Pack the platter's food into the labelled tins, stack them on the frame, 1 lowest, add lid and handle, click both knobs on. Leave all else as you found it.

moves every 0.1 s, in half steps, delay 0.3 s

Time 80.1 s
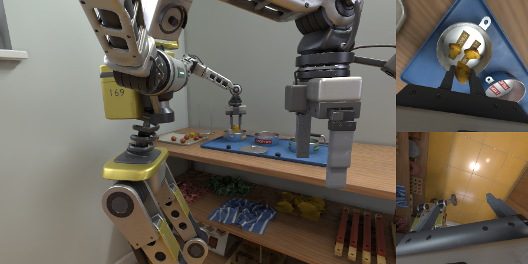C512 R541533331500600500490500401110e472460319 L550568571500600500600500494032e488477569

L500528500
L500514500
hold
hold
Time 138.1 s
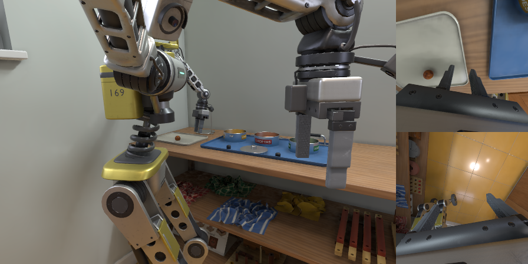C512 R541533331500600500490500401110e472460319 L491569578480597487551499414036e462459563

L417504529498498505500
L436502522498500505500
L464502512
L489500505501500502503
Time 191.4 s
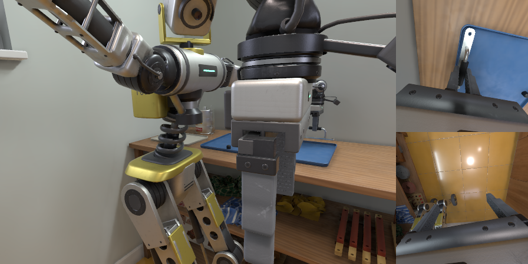C512 R516533300500600500452500412110e448460316 L645564537500600500438500421015e574498529

B459500496
B450500494
B444500493
B439501493
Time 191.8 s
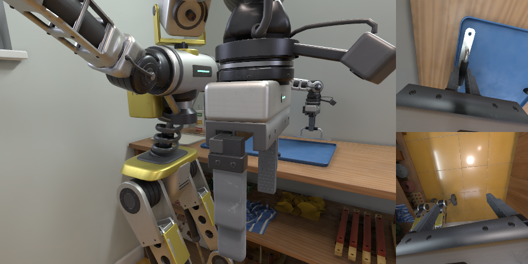C512 R507533304500600500452500413110e436460322 L638564541500600500438500422015e565498534

B437501493
B438500493
B442500493
B448500494
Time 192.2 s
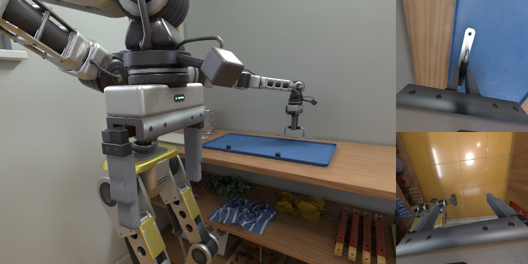C512 R482533316500600500450500414110e410460336 L617564550500600500436500423015e543498545

B455501495
B465500496
B476500497
B488500498
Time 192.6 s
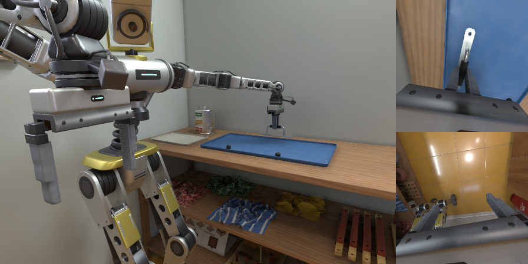C512 R457533328500600500448500415110e388460349 L597564560500600500435500424015e525498556

hold
hold
hold
hold
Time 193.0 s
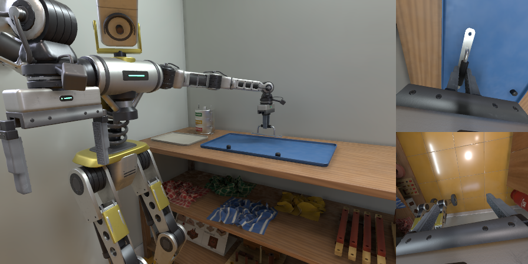C512 R448533333500600500447500415110e381460353 L590564563500600500434500425015e519498559

hold
hold
L483486516500502500500
L465470536500504500500
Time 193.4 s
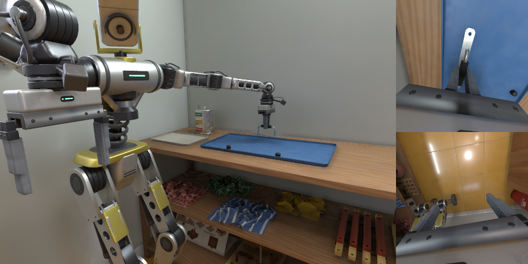C512 R448533333500600500447500415110e381460352 L591564563500600500434500425015e520498558

L449458551500506500500
L441452556500508500500
L439448562500508500500
L439446562498506501500
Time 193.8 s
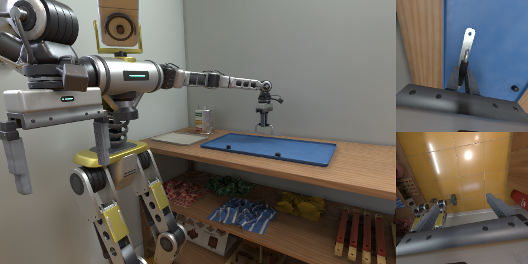C512 R448533333500600500447500415110e381460353 L586560568500600500432500426015e512495566

L437448562498506501500
L437448562500508500500
L439450562500508500500
L439450562500508500500e444492523
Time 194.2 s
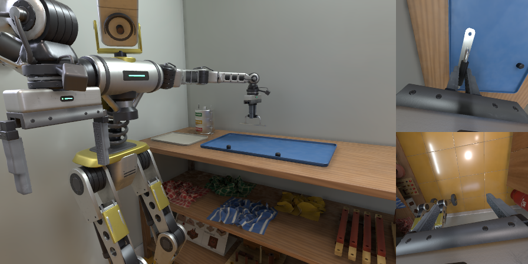C512 R448533333500600500447500415110e381460353 L574550580500600500429500430015e502490574

L439448562500506500500e449492519
L437450562501506502500e451488513
L435452563501508502500e457486511
L436454565500508500500e461486510
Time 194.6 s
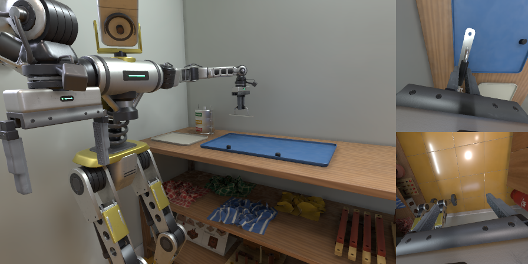C512 R448533333500600500447500415110e381460353 L558537595501600500424501435015e485486582

L434460566500508500500e460486508
L432466567500508500500e461490505
L433474568500508500500e467492503
L432482571500508500500e475490502
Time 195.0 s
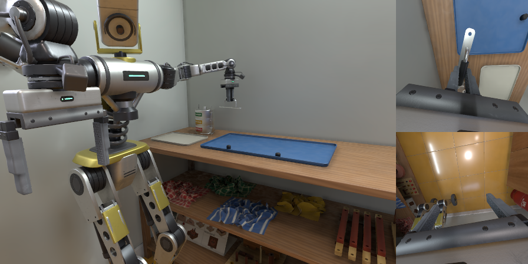C512 R448533333500600500447500415110e381460353 L544526610501600500421501439015e476483584

L428488573503508501500e475492502
L428492573503508501500e480496499
L428496573500508500500
L431500569500508500500
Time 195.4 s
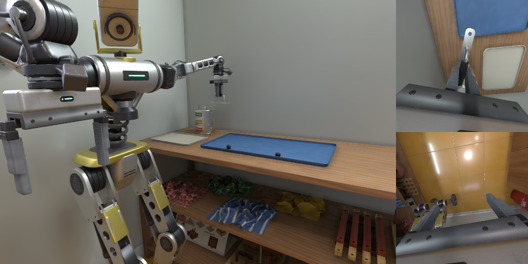C512 R448533333500600500447500415110e381460353 L528521625501600500417501444015e469481584

L446512554502508499500
L465522536
L483518518501502502500
hold
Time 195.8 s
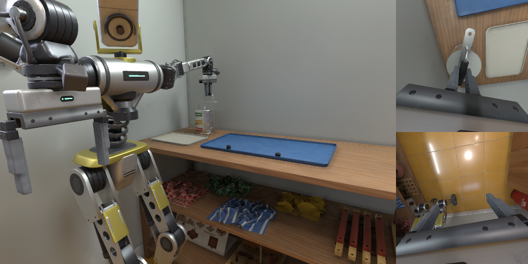C512 R448533333500600500447500415110e381460353 L513521641502600500414501450015e469480584

hold
hold
hold
hold
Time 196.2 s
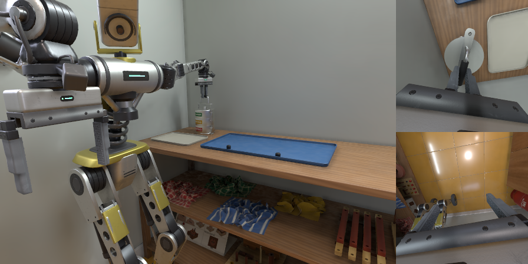C512 R448533333500600500447500415110e381460353 L509524644501600500413501451015e470481584

hold
L502498499
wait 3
L498498496
L498498490
L496502491
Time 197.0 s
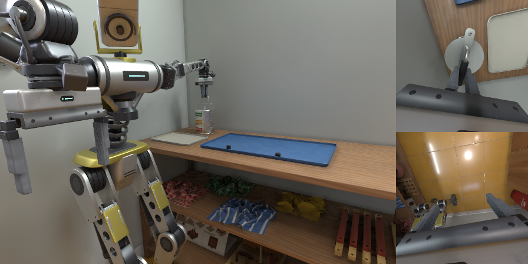C512 R448533333500600500447500415110e381460353 L510524644501600500413501451015e470481584

L498504494
L499508498
L500512500
L500514500
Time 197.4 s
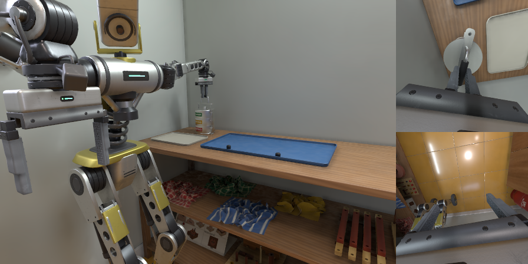C512 R448533333500600500447500415110e381460353 L509524642501600500413501451015e467482585

L500514500
L500514500
L500512500
L500508500
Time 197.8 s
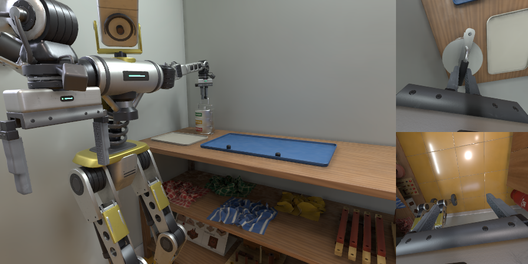C512 R448533333500600500447500415110e381460353 L509527642501600500413501451015e466483585

hold
hold
L500500500500500500515
hold
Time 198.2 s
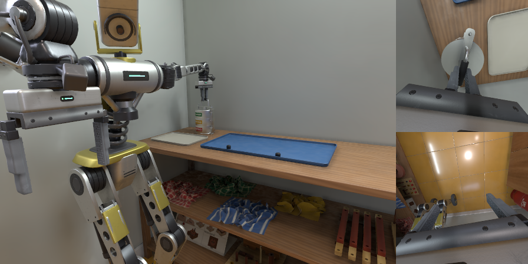C512 R448533333500600500447500415110e381460353 L509529642501600500413501451015e466484585

hold
hold
L500494500
L499470498
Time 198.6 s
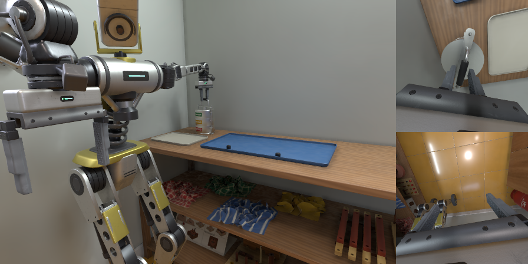C512 R448533333500600500447500415110e381460353 L509529642501600500413501451030e465484585

L501446493
L507446465
L516464433
L519496414
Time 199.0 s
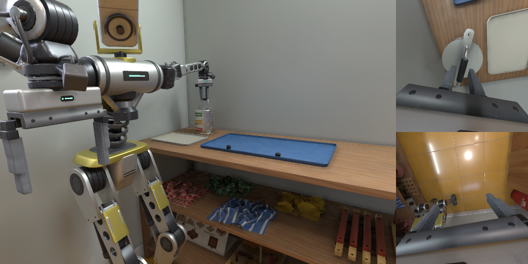C512 R448533333500600500447500415110e381460353 L509523642501600500413501451030e466481585

L522524405
L522538400
L524540400
L524538400e480520499
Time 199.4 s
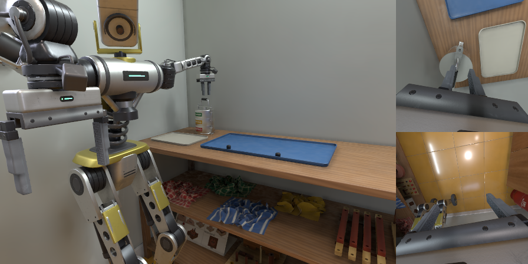C512 R448533333500600500447500415110e381460353 L513521624501600501413501451030e454481584

L524540400e485522500
L523542402e496520502
L523542402498500501503
L523542402
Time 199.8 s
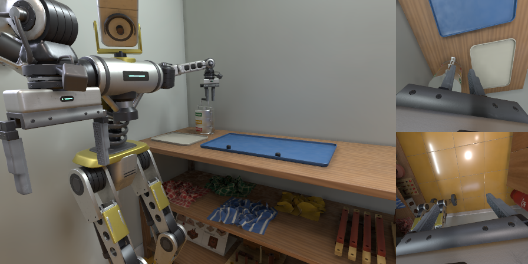C512 R448533333500600500447500415110e381460353 L518529602501600501413501451030e449485584

L523544402
L522546405
L521548407e536514505
L521548407
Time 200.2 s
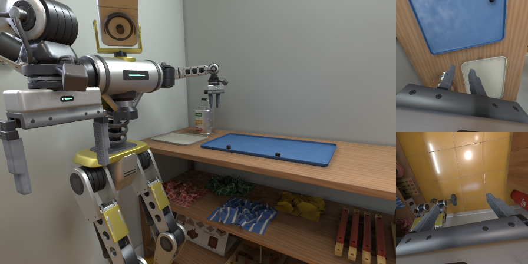C512 R448533333500600500447500415110e381460352 L523539581500600501413501451033e451487584

L523550408
L521552409
L519554410
L520556412e577510492
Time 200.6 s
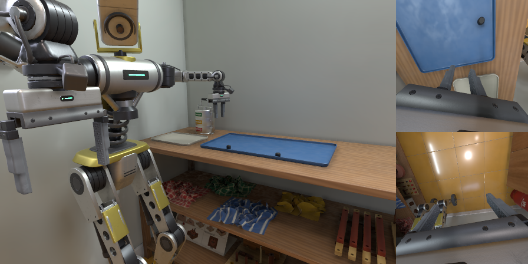C512 R448533333500600500447500415110e381460352 L528550560500600501413501451033e461488585

L519554414498500501500e580514489
L517546426
L513536443
L507522469
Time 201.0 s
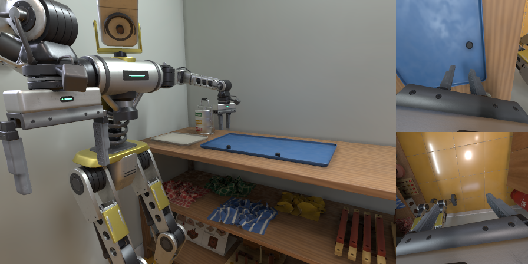C512 R448533333500600500447500415110e381460353 L533562540500600500413500451033e478490584

hold
hold
hold
L503520501
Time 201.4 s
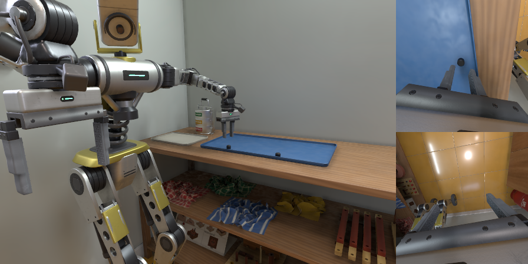C512 R448533333500600500447500415110e381460353 L534567532500600500413500451033e486491582

L505544502
L505554502
L503554501
L500542500
